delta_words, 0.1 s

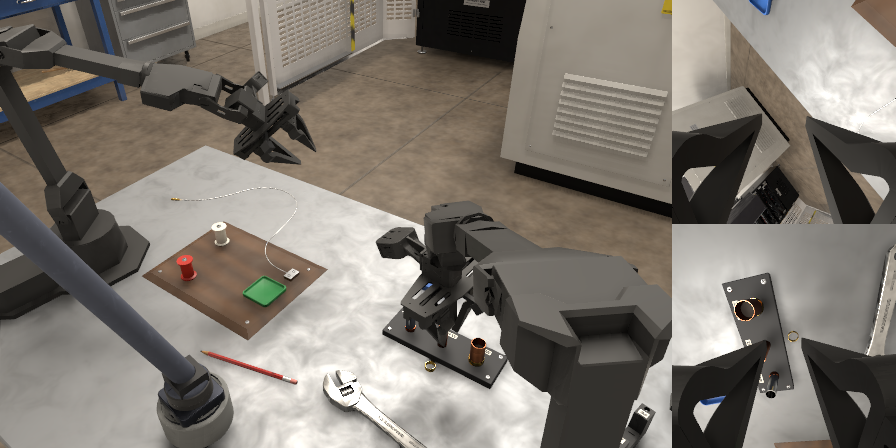R 133 592 547, 4 100 3, -71 5 -71, 32. L -81 474 887, 67 70 23, -74 66 13, 40. Camera 679, -3 58 81, 100 5 0

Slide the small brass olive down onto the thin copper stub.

R left 6 down 1 near 1 tipaway 1 ccw 16 tipright 4 L right 0 tipaway 0
